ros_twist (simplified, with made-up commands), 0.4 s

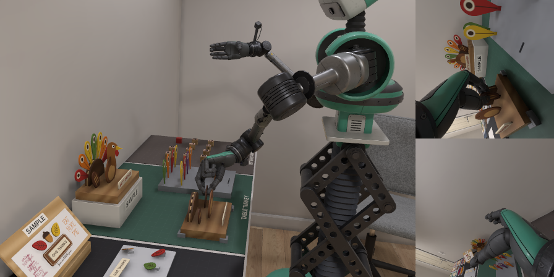R 470 -200 458, 16 99 -1, 99 -16 -5, 96, tips 15 -12 123, 21 106 124, 4 106 125, -13 107 122, -28 104 102. L 412 322 70, 3 76 -64, -100 -1 -6, 0, tips 15 -42 124, 23 -54 125, 8 -55 125, -10 -38 58, -22 -41 51. Base. Camera 202 1407 589, 19 -93 -30, -98 -21 5

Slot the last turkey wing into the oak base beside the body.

right_twist: {linear: {x: 0.000, y: 0.000, z: 0.000}, angular: {x: 0.00, y: 0.00, z: 0.00}}
right_gripper: {position: 0.096}
right_thumb: {thumb_x: 0.000, thumb_y: 0.000, thumb_z: 0.000}
right_index: {index_x: 0.000, index_y: 0.000, index_z: 0.000}
right_middle: {middle_x: 0.000, middle_y: 0.000, middle_z: 0.000}
right_ring: {ring_x: 0.000, ring_y: 0.000, ring_z: 0.000}
right_little: {little_x: 0.000, little_y: 0.000, little_z: 0.000}
left_twist: {linear: {x: 0.001, y: 0.000, z: -0.014}, angular: {x: 0.00, y: 0.00, z: 0.00}}
left_gripper: {position: 0.000}
left_thumb: {thumb_x: 0.000, thumb_y: 0.000, thumb_z: 0.000}
left_index: {index_x: 0.000, index_y: 0.000, index_z: 0.000}
left_middle: {middle_x: 0.000, middle_y: 0.000, middle_z: 0.000}
left_ring: {ring_x: 0.000, ring_y: 0.000, ring_z: 0.000}
left_little: {little_x: 0.000, little_y: 0.000, little_z: 0.000}
cmd_vel: {linear: {x: 0.000, y: 0.000}, angular: {z: 0.000}}
